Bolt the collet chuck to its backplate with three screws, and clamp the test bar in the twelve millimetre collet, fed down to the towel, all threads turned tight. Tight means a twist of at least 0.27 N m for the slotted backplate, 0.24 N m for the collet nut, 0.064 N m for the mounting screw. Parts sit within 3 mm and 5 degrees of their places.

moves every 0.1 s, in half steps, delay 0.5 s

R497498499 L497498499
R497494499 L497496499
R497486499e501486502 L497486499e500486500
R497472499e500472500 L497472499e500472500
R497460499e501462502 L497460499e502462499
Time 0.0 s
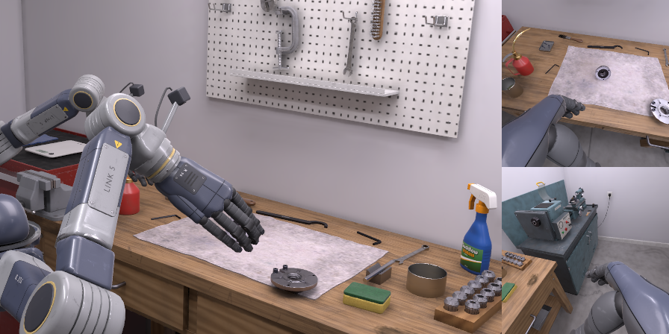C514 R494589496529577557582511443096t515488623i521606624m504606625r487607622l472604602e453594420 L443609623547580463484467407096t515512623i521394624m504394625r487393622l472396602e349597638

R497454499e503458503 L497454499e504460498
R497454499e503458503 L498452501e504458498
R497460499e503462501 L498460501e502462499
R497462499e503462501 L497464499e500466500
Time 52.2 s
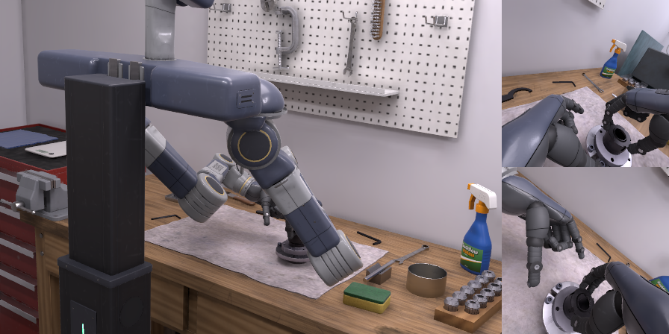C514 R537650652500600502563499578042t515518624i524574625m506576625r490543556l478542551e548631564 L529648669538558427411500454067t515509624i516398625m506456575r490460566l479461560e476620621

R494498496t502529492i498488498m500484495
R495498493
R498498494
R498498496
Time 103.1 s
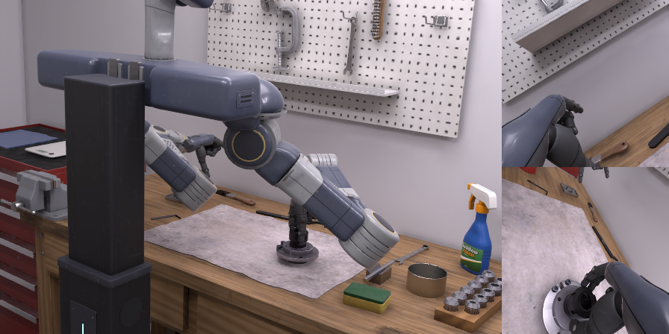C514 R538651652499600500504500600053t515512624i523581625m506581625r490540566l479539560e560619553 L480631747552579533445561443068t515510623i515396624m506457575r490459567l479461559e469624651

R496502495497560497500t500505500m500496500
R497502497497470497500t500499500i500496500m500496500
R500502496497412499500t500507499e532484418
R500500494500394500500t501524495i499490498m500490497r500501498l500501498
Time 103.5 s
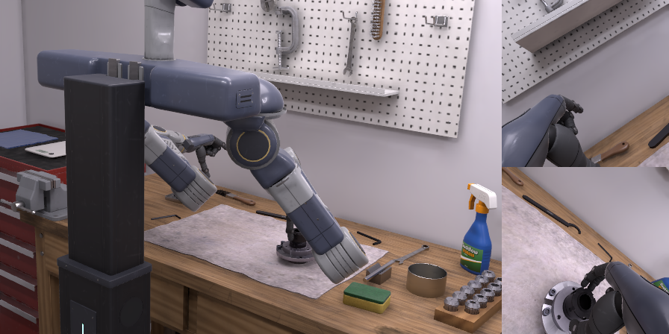C514 R538651652499600501569500572053t515512624i523581625m506581625r490540566l479539560e551629563 L480631747552579533445561443068t515510623i515396624m506457575r490459567l479461559e469624651

R498500494498390501500t502539489i499484497m499484495r500500497l500500497e549450413
R497502497498388501500t502540487i498481496m499482494r500500497l501500497
R497502499500390500500t502540486i498479495m500480493r500500497l501500497
R499502498500396500500t501536488i497482496m501480494r500500497
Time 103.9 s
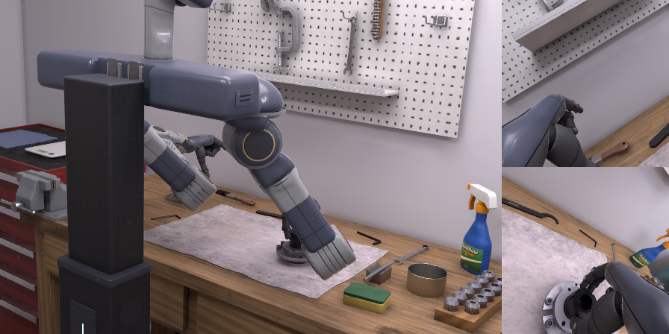C514 R538651652500600500579500561046t516515624i523575625m506576625r490540566l479539560e547632573 L480631748552579533445561443068t515510623i515396624m506457575r490459567l479461559e469624651

R501502497500400500500t500530492i498485497m501484496r500500497l500500498
R500502500501400502500t499524494i498489498m501487497r500500497l500500498
R500502500499400503500t499516497i498492499m501491498l500501498
R500502500498396501500t498512498i498494499m501493499r500501498l500501498
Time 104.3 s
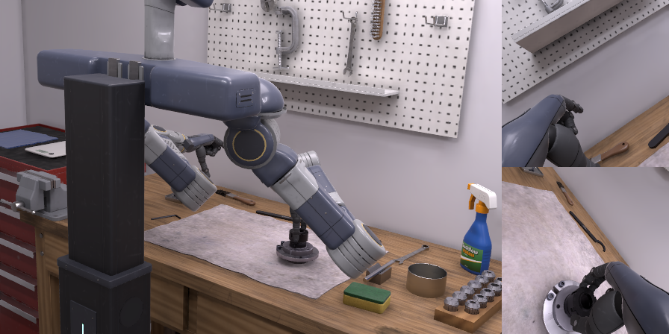C514 R537651652500600499508501600041t517519624i524574625m505576625r490540563l479539556e557622555 L480630747552578533445561443068t515510623i515396624m506457575r490459567l479461559e469624651

R498502501500390500500t498509498i498496499m501494499
R498500501500388500500r500501498l500501499
R498500501500390500500t499508499i499496500m500495499r500501499e504462611
R496500502498390501500t500503500i500499500m500498500r500500501
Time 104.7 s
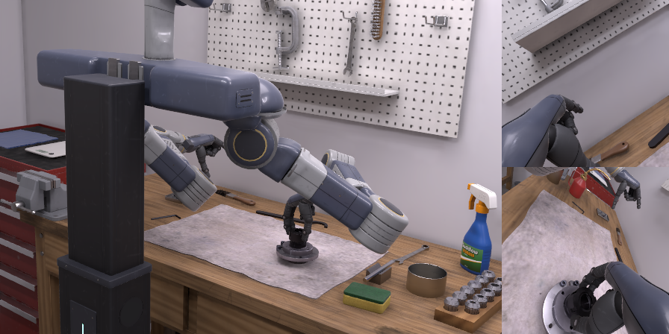C514 R538651651500600500438500578042t516518624i525574625m506576625r490540559l479539554e567609556 L480631747552578533445561443068t515510623i515396624m506457575r490459567l479461559e469624651

R496500502498400501500t500499500i501501500m500501500l500499501
R496500502500438500500t500498500i501502500m500503500e488476561
R496498500500478500500t499497500i500503500m500504500
Rt499496500i500504500m500505500
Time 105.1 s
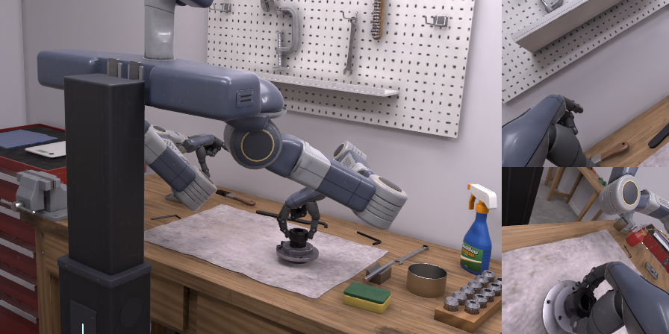C514 R538651651501600500400501509043t516517624i523575625m506577625r491541557l478541552e571603574 L480631747552579533445561443068t515510623i515396624m506457575r490459567l479461559e469624651

Rt499497500m500502500r500500502l500500503
Rt499499500i500502500
Rt499501500m500499500r499501504
Rr499500504l500500502
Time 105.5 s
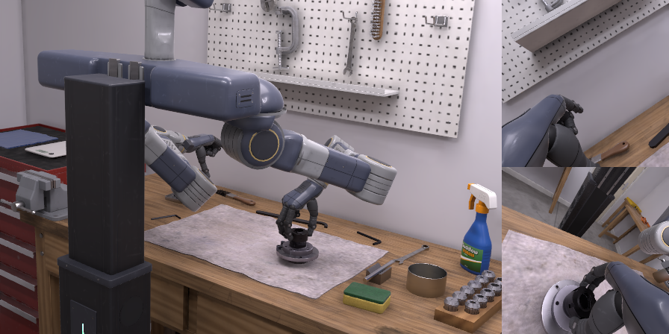C514 R538651652500600500412500453048t517515624i524577625m506579625r491541558l478540553e569597593 L480631748552579533445561443068t515510623i515396624m506457575r490459567l479461559e469624651

hold
Rr500500502l500500502
Rr500500502
R499498498500514500500l501500502
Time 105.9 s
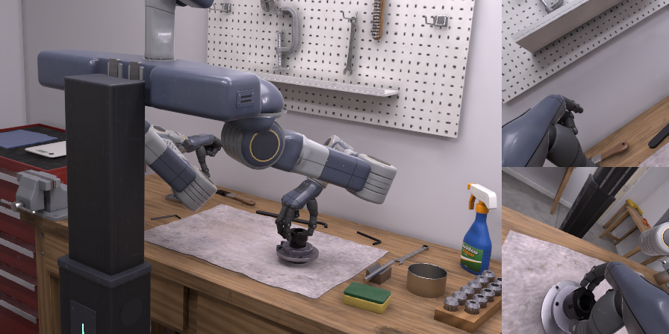C514 R538651652500600500412500453054t516512624i524581625m506582625r491541560l478540555e569596593 L480631747552578533445561443068t515510623i515396624m506457575r490459567l479461559e469624651

R499498498500554500500
R499498498500592500500r500499501e514530417
R501498497500606500500l500499501
R501498497500608500500e499534397
R497498499503608501500
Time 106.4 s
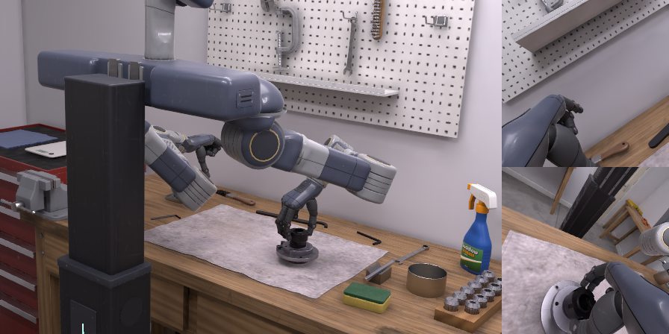C514 R538651652500600500412500453053t515513624i524581625m506581625r490541564l478540558e569596593 L480631747552579533445561443068t515510623i515396624m506457575r490459567l479461559e469624651

R497498499502606499500e487526408
R497498499500602500500
R497500499500596500500
R496500500500594500500
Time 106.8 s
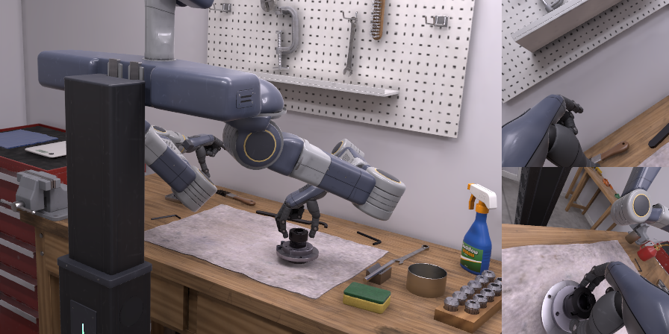C514 R538651652501600499400501510053t515513624i524581625m506581625r490540566l479540559e571602578 L480631747552579533445561443068t515510623i515396624m506457575r490459567l479461559e469624651

R496498500500594500500
R497498499500596500500
R499500498502600499500
R500500500501604497500
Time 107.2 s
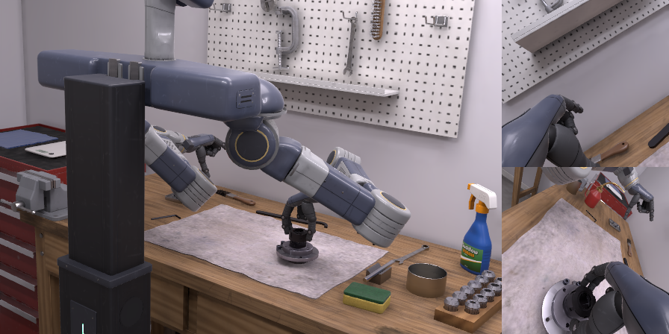C514 R538651652500600499438501579053t515513624i524581625m506581625r490540566l478539560e569608558 L480631747552579533445561443068t515510623i515396624m506457575r490459567l479461559e469624651

R500500500499608498500e455556585
R499500498497610499500t500505500i500495500m500495500
R499502498497610499500e457530612
R497502497497560499500t500505500i500495500m500495500
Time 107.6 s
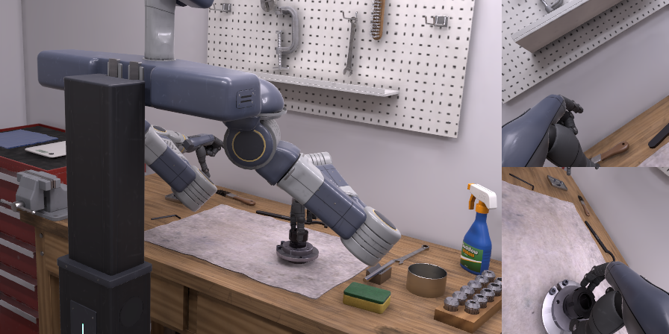C514 R538651652499600500505501600053t515513624i524581625m506581625r490540566l478539560e562616553 L480631747552579533445561443068t515510623i515396624m506457575r490459567l479461559e469624651

R497502497497472499500i499499500m500498500
R500502496497412499500t501519497i499492499m500491498r500501498l501500498e535478417
R500500494497392499500t502533491i498485497m499484495r500500497
R500500494500390500500t502540486i498481495m499480492r500500497l501501497e550444411
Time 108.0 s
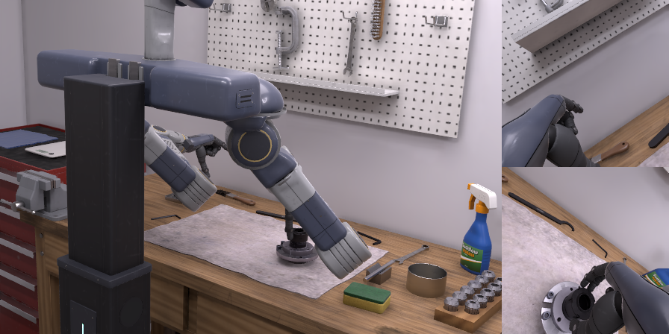C514 R538650652499600501576500565051t515514624i524579625m506580625r490540566l478539560e551629569 L480631747552579533445561443068t515510623i515396624m506457575r490459567l479461559e469624651

R501500497500390500500t501536488i498483496m500481493r500500497
R501500497498392501500t500535489i498482496m500480494r500500497l501500498
R501500497500400500500t499531491i499484497m500483495r500500497l500500498
R504500498501404502500t498524494i499488498m500486496r500500497l500500498
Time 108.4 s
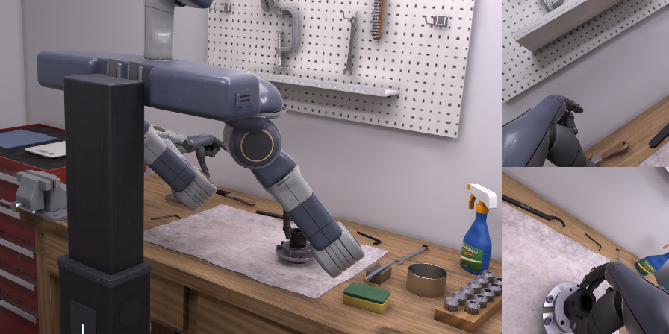C514 R538651652500600501573500569044t516516625i524575625m506576626r490540566l478539559e552629568 L480631748552578533445561443068t515510623i515396624m506457575r490459567l479461559e469624651

R504500498501404502500t497519496i499491499m501489498l500500498
R503500501500404500500t496512497i499494499m501492498r500501497l500501498
R501500502500400500500t495509498i499495499m501494498l500501498
R501500502501394502500l500501498
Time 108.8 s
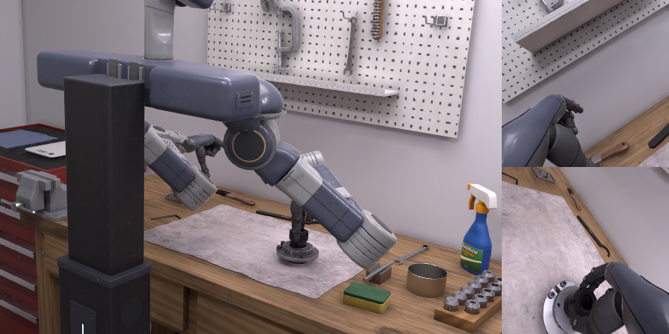C514 R537651652500600499498501600041t517519624i524574625m506576625r490540562l479540556e564615554 L480631747552578533445561443068t515510623i515396624m506457575r490459567l479461559e469624652

R501500502501390502500t497515498i499494499m500491498r500501499l500501499e508472605
R498498501500388500500t499516497i499493499
R496498502500388500500t501506500i500497500m500497500
R496498502498394501500t501499500i500501500m500501500r500499501l500499501e483462608
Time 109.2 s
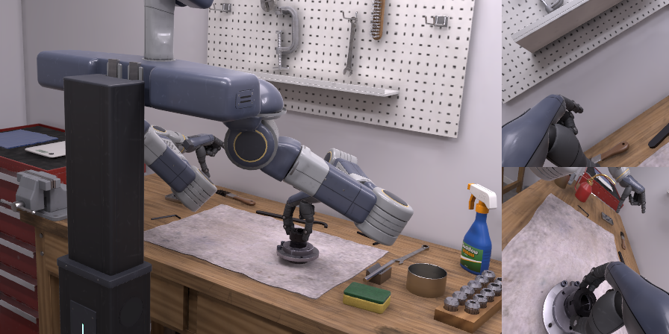C514 R538651651501600499426501568043t516517624i524574625m506576625r490541558l478540553e571604563 L480631747552578533445561443068t515510623i515396624m506457575r490459567l479461559e469624651

R496498502498432501500t501497500i500502500m500503500
R496498502500474500500t499496500i500503500m500504500
Rt499497500i500503500m500504500
R497498497500498500500m500502500
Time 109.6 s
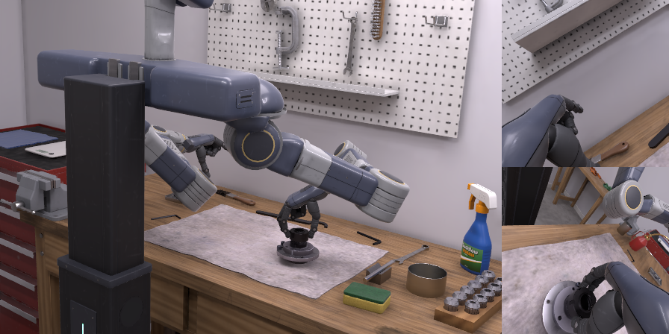C514 R538651651500600500400500502043t514517624i524574625m506576625r490541557l478541552e572600579 L480631747552579533445561443068t515510623i515396624m506457575r490459567l479461559e469624651

Ri500502500r500500502l501500502
Ri500502500r500500504
Rt500501500r500499504l501498503
Rr500498503l501498503
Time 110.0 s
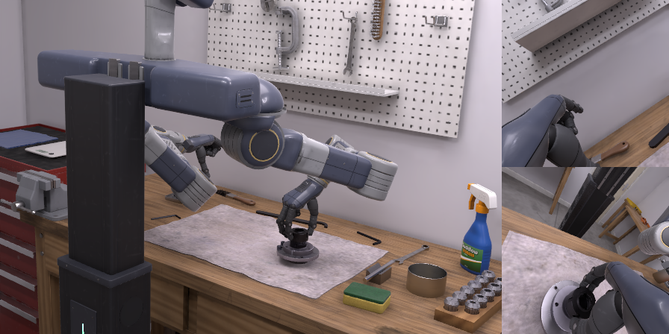C514 R538651652500600500412500453049t516514624i524577625m506579625r490540558l478540552e570595593 L480631748552579533445561443068t515510623i515396624m506457575r490459567l479461559e469624651

Ri499500500r500500502l500498503
R499498498500508500500r500500502l500500502
R499498498500546500500
R500498496500586500500r500500502l500501501e515528420
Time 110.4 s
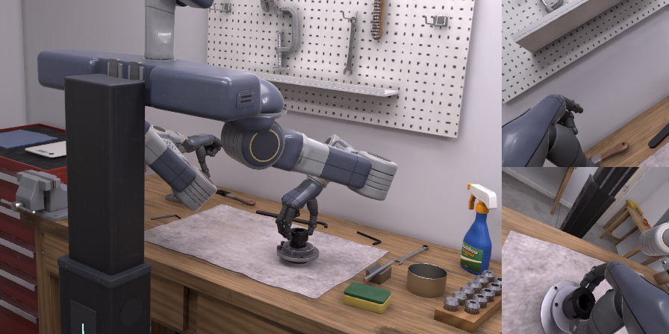C514 R538651652500600500412500453053t515512624i524580625m506581625r490540561l479540554e570595594 L480631747552579533445561443068t515510623i515396624m506457575r490459567l479461559e469624651

R502498495500604500500l500500501
R500498496503608501500r500501501l500500501e504532393
R497498499503610501500r500501501l500500501
R497498499500608500500e490520407
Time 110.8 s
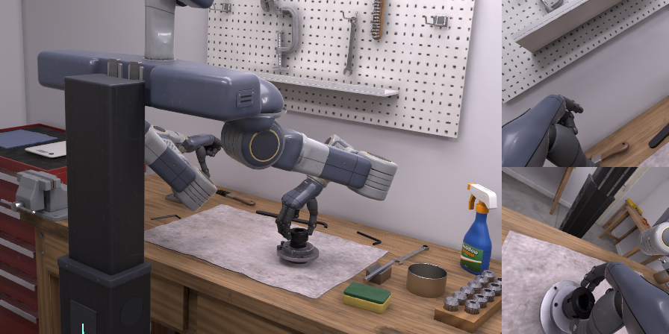C514 R538651652500600500411500455053t515513624i524580625m506581625r490539563l479538557e570595593 L480631747552579533445561443068t515510623i515396624m506457575r490459567l479461559e469624651

R497498499500602500500
R497500499500596500500e471540440
R497500499500594500500
R496498500500594500500e466550479
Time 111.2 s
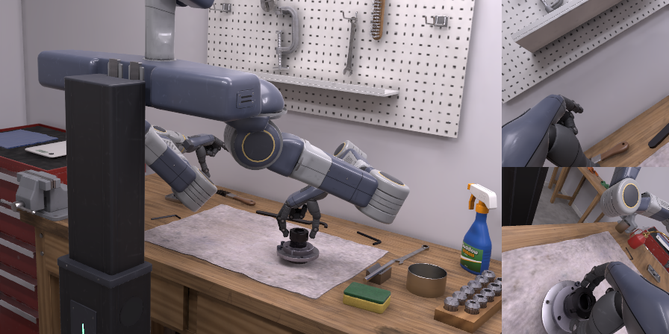C514 R538651652500600500403500526052t515513624i523580625m506581625r490540565l479539559e572601573 L480631747552579533445561443068t515510623i515396624m506457575r490459567l479461559e469624651

R496500500500596500500
R498500501499602498500
R500498500499608498500
R499498498499610498500
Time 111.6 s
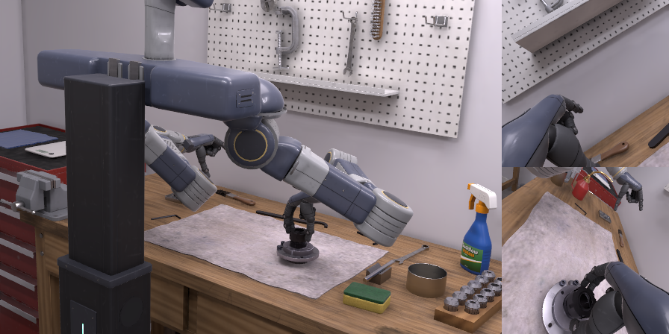C514 R538651651500600499450500586052t515513624i523580625m506581625r490540566l478539559e568608555 L480631747552578533445561443068t515510623i515396624m506457575r490459567l479461559e469624651

R497502499499610498500t500505500i500495500m500495500e454546601
R499504498497610499500
R498502496497568499500t500505500i500495500m500495500
R496502495497480497500t500505500i500498500e509494485
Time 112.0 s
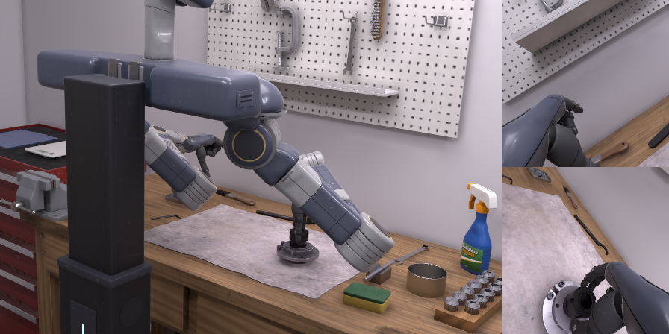C514 R538651652499600500521500598052t515513624i523580625m506581625r490540566l478539559e559620555 L480631747552579533445561443068t515510623i515396624m506457575r490459567l479461559e469624651

R498502496497416499500t502521496i499491498m500490497r500500498l501501498
R500500494498394501500t503535490i499484497m499484495r500500497e544464402
R500500494499390498500t503540486i498481495m499481493l501500497
R498500496499388498500i498480495m500480493r500500497l500500498
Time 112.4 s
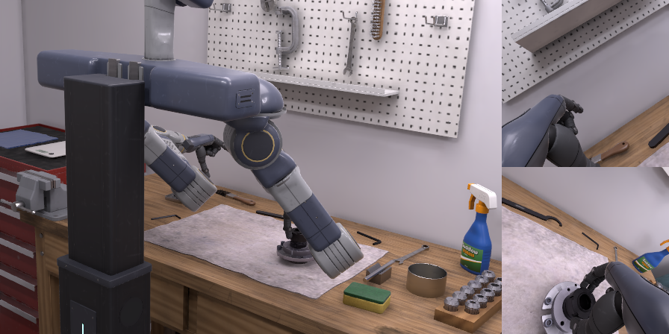C514 R538650652499600502587500550047t515515624i523577625m506577625r490540566l478539559e549631574 L480631747552579533445561443068t515510623i515396624m506457575r490459567l479461559e469624651

R499502498498392501500t500535489m500481494r500500497l500500498
R499502498499398503500t500531491i499483497m500484496l500500498
R501500497501404502500t499526494i499486498m500487497r500500497l501501498
R501502497500404500500t499520496i499490499m500490498l500501498
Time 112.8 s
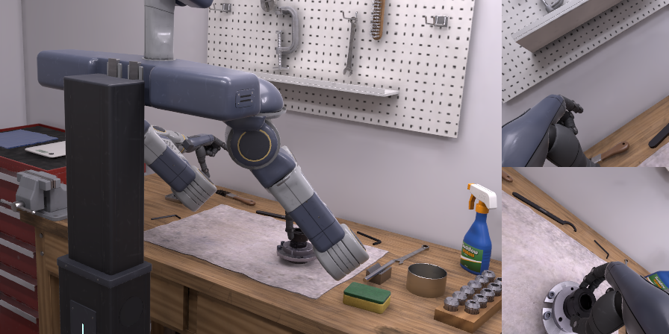C514 R538651652500600500559500581042t517518624i524575625m506576625r490540564l479540558e553627563 L480631747552578533445561443068t515510623i515396624m506457575r490459567l479461559e469624651

R500500500500404500500t498512498i499493499m501493499r499501497l500501498
R500500500498400501500t498509498i499495499m501495499l500500498
R500502500498392501500l500501498
R498502501501390502500t498513498i499493499m500493499r500501499e510472604
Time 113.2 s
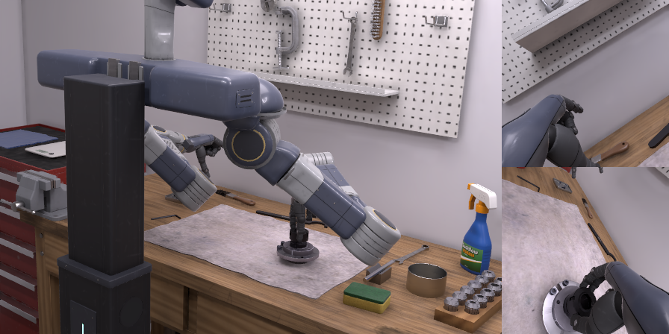C514 R538651652500600500482500598041t516519624i524575625m506575625r491540561l479540555e565612553 L480631747552578533445561443068t515510623i515396624m506457575r490459567l479461559e469624651

R497500499501390502500t499515498i499492499m500492499
R497500499500388500500t499507500i500497500m500497500
R496500502498392501500t500499500i500501500m500501500r500499501l500499501e485462612
R496500502498426501500t500498500i500503500m500502500
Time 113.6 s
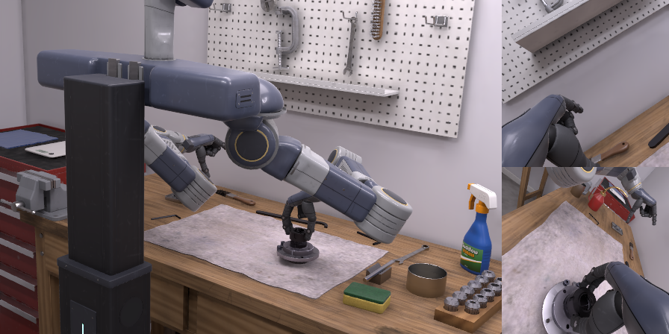C514 R538651651500600500415501553043t516517624i524575625m507576625r490541557l479541552e571604567 L480631747552578533445561443068t515510623i515396624m506457575r490459567l479461559e469624651

R496498500500470500500t500497500i500504500m500504500
R497498497500492500500t500497500i500504500m500504500
R498498496
hold
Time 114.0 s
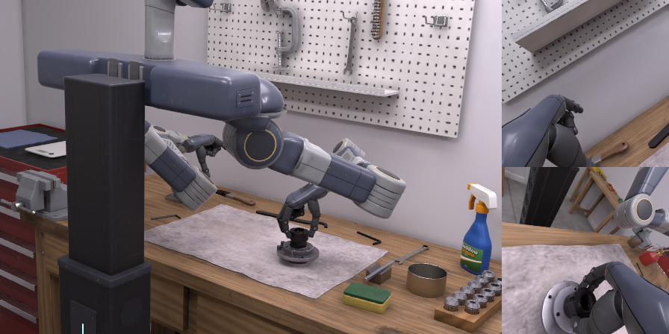C514 R538651651500600500403500474044t515516625i524575625m507576625r490542557l478542551e570596590 L480631747552579533445561443068t515510623i515396624m506457575r490459567l479461559e469624651

Rr500500502l501499503
Rt499500500r500501505
R497498499i499500500
Rr500500504l500500502
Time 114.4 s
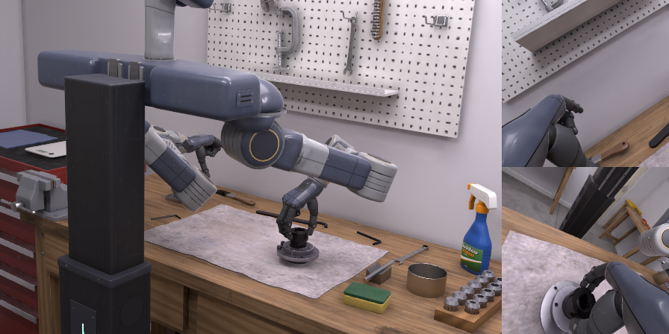C514 R538651652500600500412500453051t516513625i524579625m507579625r490540558l478541552e570595593 L480631747552579533445561443068t515510623i515396624m506457575r490459567l479461559e469624651

Rt500501500
R499498498500514500500r500500502l500500502
R500498500499556498500r500500502
R500498500499592498500l500500502e514526419
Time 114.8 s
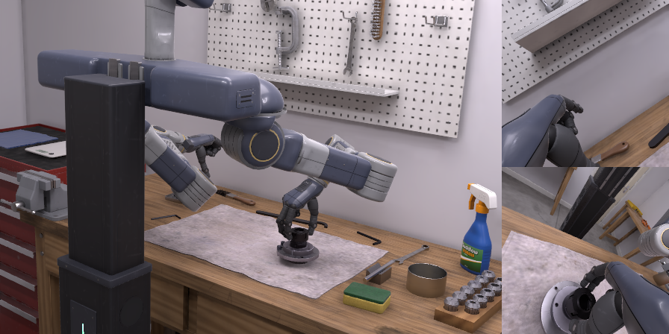C514 R538651652499600500412499452053t515512625i524581625m507581625r490541561l479540555e569595593 L480631747552579533445561443068t515510623i515396624m506457575r490459567l479461559e469624651

R499498498500606500500
R498500496502608499500e504530397
R499498498502610499500l501500501
R497498499500608500500e491520409
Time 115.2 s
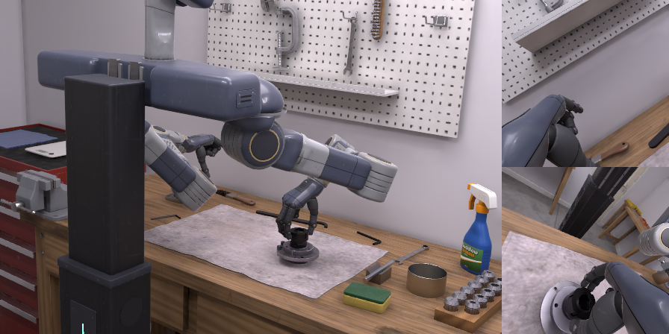C514 R538651652500600500410499456053t515512625i523581625m507581625r490541564l478540557e570596592 L480631747552578533445561443068t515510623i515396624m506457575r490459567l479461559e469624651

R497498499500602500500e483524425
R497500499500598500500e468544442
R497500499500598500500
R497498499500596500500
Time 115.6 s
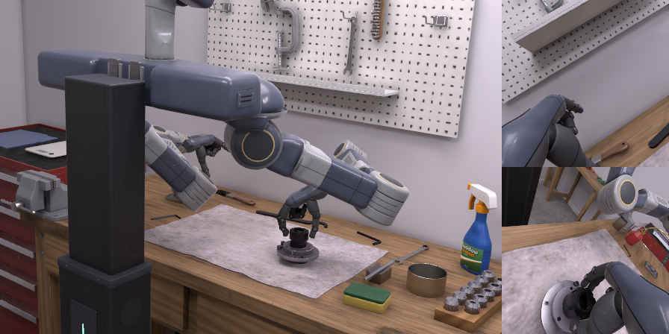C514 R538651652501600499408501539053t515513625i523581625m506581625r490541566l478539559e571603566 L480631747552579533445561443068t515510623i515396624m506457575r490459567l479461559e469624651

R497498499502598499500e458562508
R498500501501604497500
R498500501499608498500
R499498498499610498500t500502500i500498500m500498500e456550589
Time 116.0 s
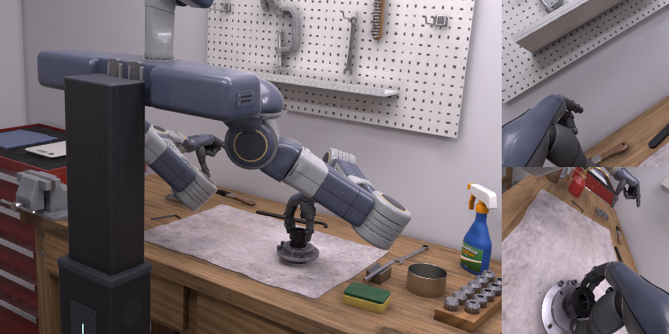C514 R538651652500600499454501589053t515513625i523581625m506581625r490541566l479539559e567609555 L480631747552579533445561443068t515510623i515396624m506457575r490459567l479461559e469624651

R499500498497610499500t500505500i500495500m500495500
R499502498497606499500m500495500e459524607
R497504497497544499500t500500499i500495500m500495500
R497502497497456499500t501507499i500498500m500498499e518490460
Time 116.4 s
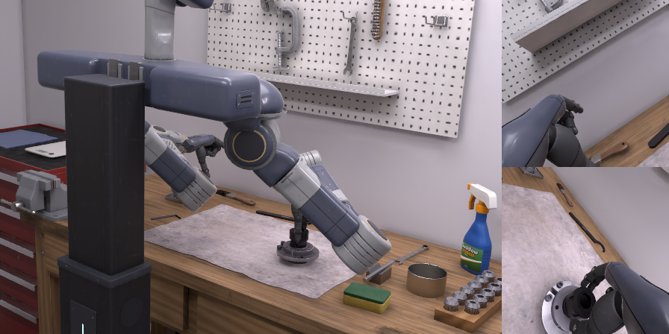C514 R538651652499600500528500596053t515513625i523581625m506581625r490541566l479539559e558622556 L480631747552579533445561443068t515510623i515396624m506457575r490459567l479461559e469624651

R498502494497404499500t502523496i499491498m500490497r500500498l500500498
R500500494499392498500t503537489i499485496m499484494r500500497e543460405
R500500496500390500500t502540487i498482495m499481493l500500497
R499500498498390501500t501539487i498481495m500479493r500500497
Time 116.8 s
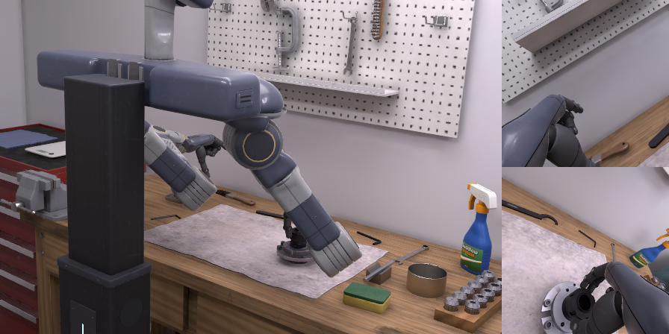C514 R538650652499600501589500545047t515515625i523577625m506577625r490541566l479539559e548631576 L480631747552579533445561443068t515510623i515396624m506457575r490459567l479461559e469624651

R499500498498394501500t499536489i498482496r500500497l501501498
R501500497500400500500t498532491i498485497m500483495l501501498
R504500498501404502500t498525494i498490498m500487497r500500497l500501498
R502500499501406502500t497518496i499493499m500490498l500500498
